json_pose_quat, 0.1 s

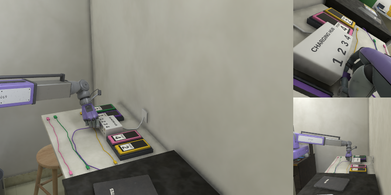R 663 183 10, 17 1 -99, -7 -100 -2, 0, tips 12 38 102, 19 60 104, 7 33 70, -8 29 64, -17 31 56. Base. Camera 263 -1152 781, 42 82 -39, 89 -45 3
{"arm": {"position": [0.663, 0.183, 0.010], "rotation": [0.006, -0.996, 0.038, -0.085], "gripper": 0.000, "thumb": [0.012, 0.038, 0.102], "index": [0.019, 0.060, 0.104], "middle": [0.007, 0.033, 0.070], "ring": [-0.008, 0.029, 0.064], "little": [-0.017, 0.031, 0.056]}, "base": [0.000, 0.000, 0.000]}

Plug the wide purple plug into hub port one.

{"arm": {"position": [0.671, 0.185, 0.009], "rotation": [0.007, -0.995, 0.033, -0.099], "thumb": [0.021, 0.061, 0.085], "index": [0.025, 0.035, 0.082], "middle": [0.007, 0.032, 0.070], "ring": [-0.008, 0.029, 0.063], "little": [-0.017, 0.031, 0.058]}}
